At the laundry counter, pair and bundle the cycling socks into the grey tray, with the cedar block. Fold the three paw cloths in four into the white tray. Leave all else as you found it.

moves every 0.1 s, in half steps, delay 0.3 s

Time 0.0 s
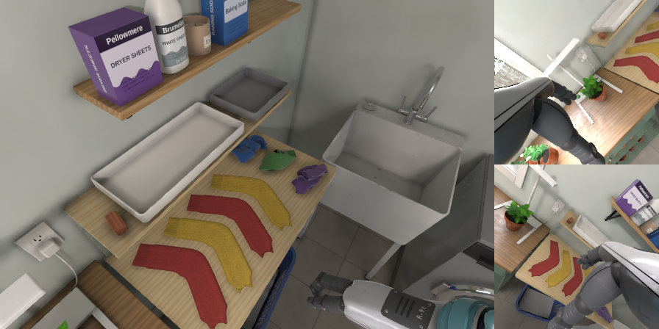C548 R539604265500600500426500567096t515488623i521606624m504606625e618596256 L467610195500600500574500433096t515512623i521394624m504394625e478596114

hold
B501499500
B504495501
B507489501
B511483502
B515478503
B518474503
B521469503
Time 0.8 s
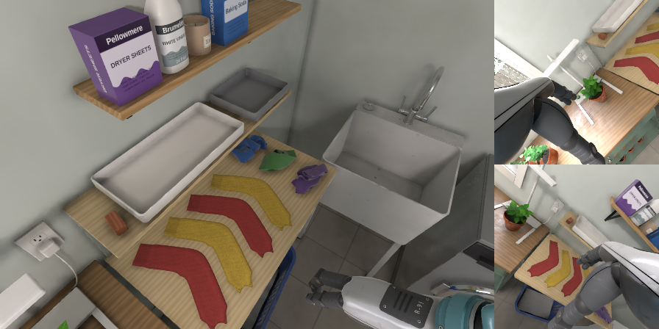C548 R539604267500600500426500567096t515488623i521606624m504606625e618596259 L466610197500600500575500433096t515512623i521394624m504394625e478596117

B525465504
B528461505
B530457506
B532453506
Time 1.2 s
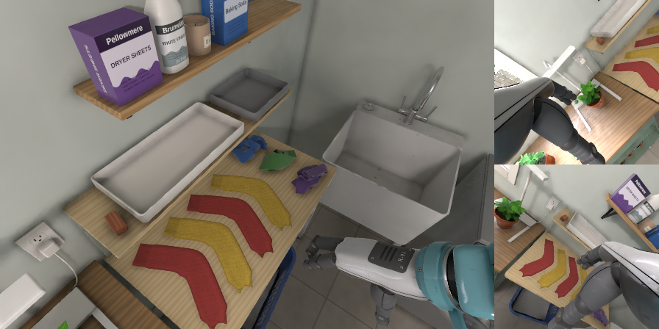C548 R539604281500600500425500566096t515488623i521606624m504606625e619596273 L468610209500600500575500434096t515512623i521394624m504394625e480596130

B534450506
B536448506
B538446506
B539445507
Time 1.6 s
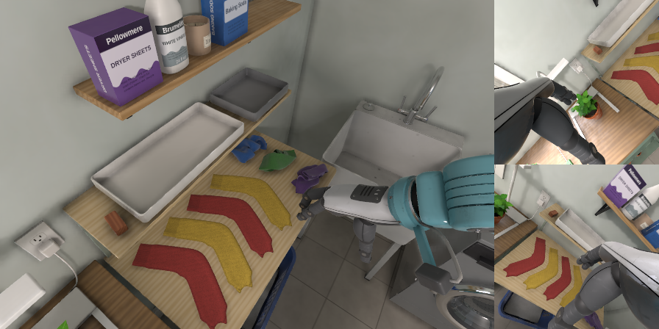C548 R540604303500600500424500565096t515488623i521606624m504606625e619596296 L469610231500600500576500435096t515512623i521394624m504394625e483596151

B539444507
B540443507
B540442507
B540442507
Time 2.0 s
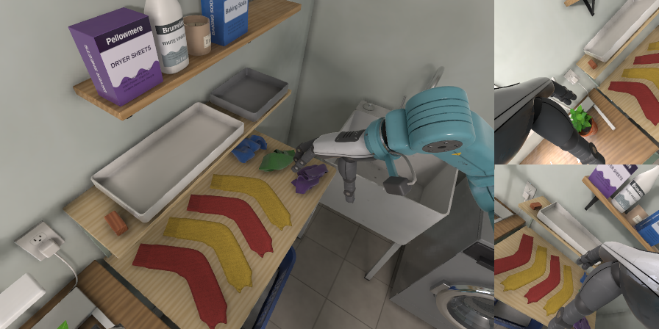C548 R540604332500600500423500563096t515488623i521606624m504606625e619596326 L471610258500600500578500437096t515512623i521394624m504394625e486596178

B540443507
B539445507
B537447507
B536448506
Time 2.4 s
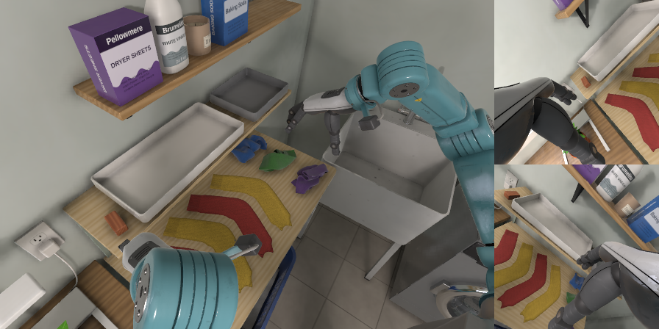C548 R539604362500600500421500562096t515488623i521606624m504606625e619596358 L472610287500600500579500439096t515512623i521394624m504394625e489596207

B534451506
B532454506
B529458505
B526462504
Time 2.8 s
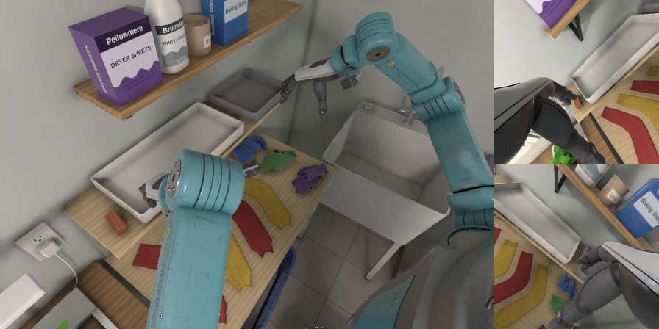C548 R538604390500600500420500560096t515488623i521606624m504606625e618596388 L473610313500600500580500440096t515512623i521394624m504394625e491596234

B524466504
B521470504
B517475503
B514480502
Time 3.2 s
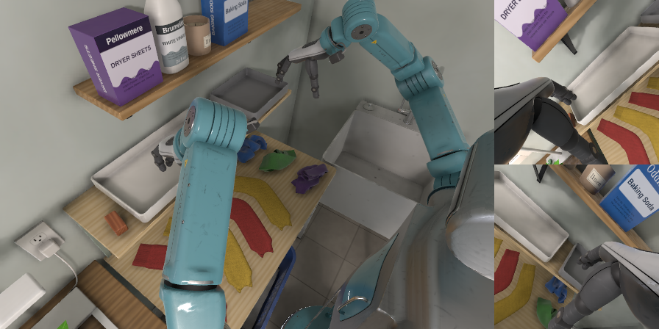C548 R537605413500600500419500559096t515488623i521606624m504606625e617596412 L473610335500600500581500442096t515512623i521394624m504394625e492596256

B511485502
B507490502
B503495501
hold
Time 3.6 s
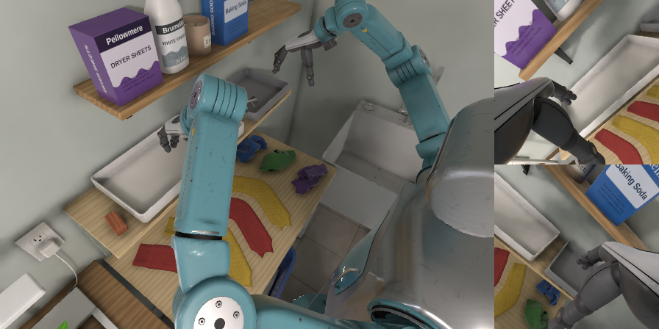C548 R536605427500600500418500558096t515488623i521606624m504606625e616596426 L472610348500600500582500442096t515512623i521394624m504394625e493596269

hold
hold
hold
hold
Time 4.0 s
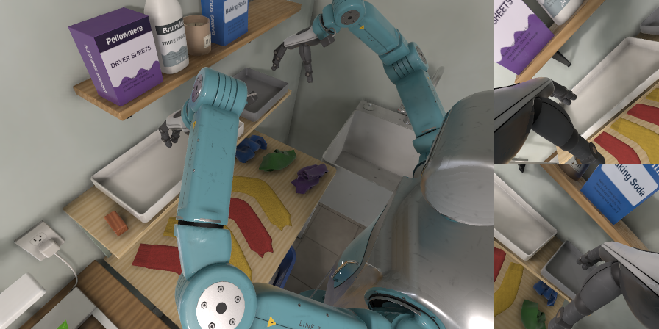C548 R535605430500600500418500557096t515488623i521606624m504606625e615596429 L472610351500600500582500443096t515512623i521394624m504394625e493596272

hold
hold
R504504498500498500500 L503504497
R510510495500496500500 L505510494
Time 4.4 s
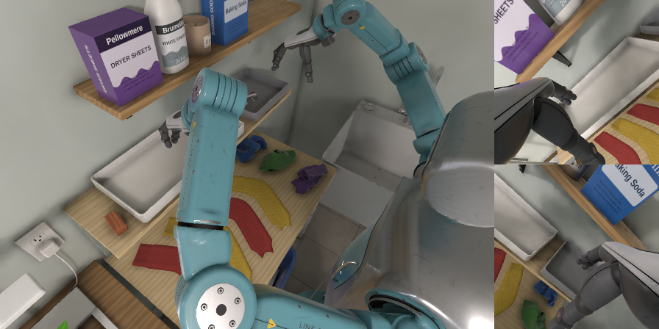C548 R535604429500600500418500557096t515488623i521606624m504606625e615596429 L472610350500600500582500443096t515512623i521394624m504394625e493596272

R516516490500494500500 L513520488
R521522484500492500500 L516526482500498500500
R527530481500490500500 L519536477
R531538479500486500500 L522546474
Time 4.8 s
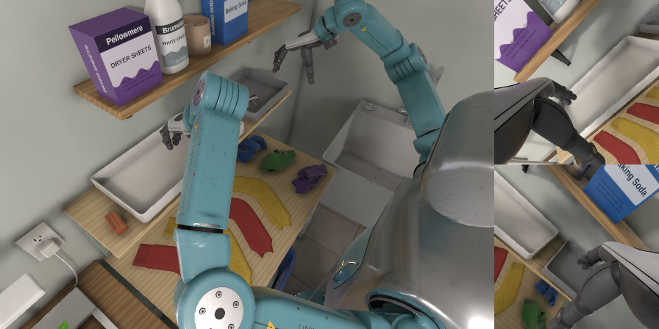C548 R537606429500600500417500556096t515488623i521606624m504606625e616596430 L473611350500600500582500443096t515512623i521394624m504394625e492597271

R529544478498486499500 L520556473
R525548480498486499500t500502501i500498501m500497500 L516562472500498500500t500498501i500502501m500503500
R518552481500486500500t500508501i500492501m500492500 L509566474t500492501i500508501m500508500
R511554483500488500500t500511501i500489501m500488500 L502570476t500489501i500511501m500512500
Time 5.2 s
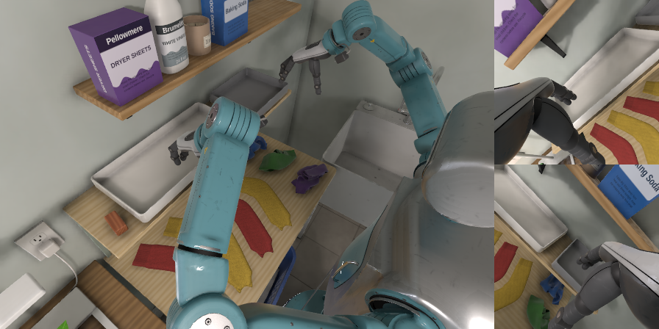C548 R543613424500600501412499548096t515488623i521606624m504606625e623601433 L477620344500600500582500443096t515512623i521394624m504394625e490601265

R503554487498490499500t500512500i500487500m500488500 L496572480t500488500i500513500m500512500e496530468
R496554489498492499500t500512500i500489500m500488500 L490574484t500488500i500511500m500512500
R492554491500492500500t500504500i500498500m500498500 L487574484t500496500i500502500m500502500
R492554491500492500500t500516500i500490500m500494500 L487576484t500484500i500510500m500506500
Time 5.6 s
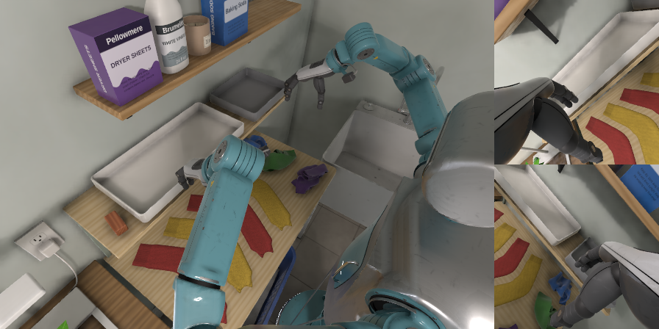C548 R546624420500600501408500540084t515497624i521595626m504596625e629607435 L479635339499600500583501444083t515503624i521405626m504404625e488609257

R493554489500492500500t500504500i500496500 L487576484t500496500i500504500
R493554489499492502500t500509500i500495500m500496500 L487574484t500490500i500506500
R493554489499492502500t500497500i500501500m500498500 L487574484t500504500i500499500
R494554492500492500500t500497500e506516502 L487574484
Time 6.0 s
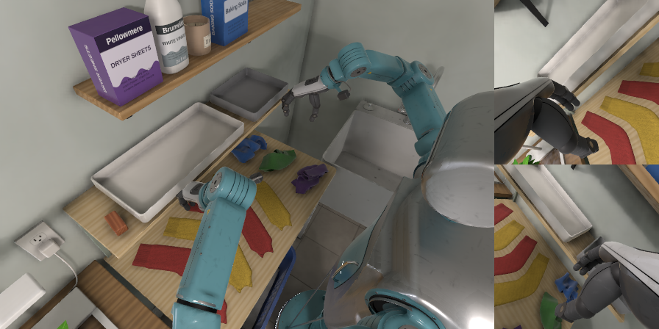C548 R545636418500600500406500534061t515511625i521585626m504588625e631613436 L476651335500600500583500444061t515489625i521415626m504412625e488617251

R494550492500492500500e504510501 L487570484i500498500
R494544492500492500500i500501500e503514503 L489562485t500502500
R496538492500494500500 L491550489e503516490
R497530495500496500500 L494540492e503508490
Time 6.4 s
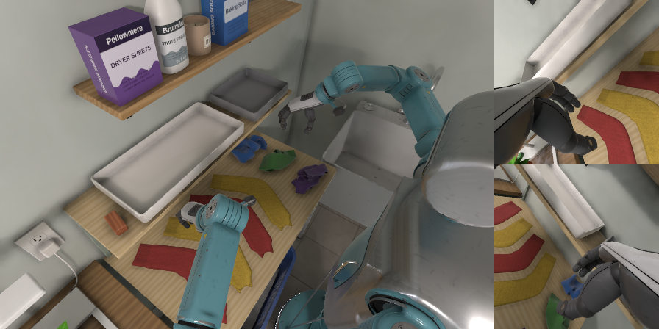C548 R543648416500600500404500529059t515510625i521584626m504585625e632617437 L474667332500600500583500444060t515490625i521416626m504415625e488625245

R498520496 L495528493
R500514497500498500500 L497518495
L498508499
hold
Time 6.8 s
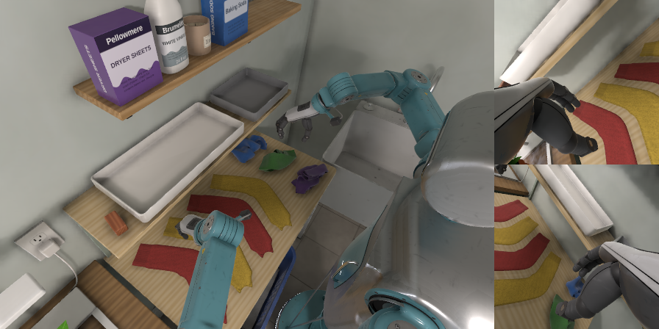C548 R542655415500600500403500525061t515509624i521585626m504585625e632620437 L472677330500600500583500444061t515491625i521415626m504415625e489629242

L500500500
hold
hold
hold
R499504502e497512500 L500504500e500514500
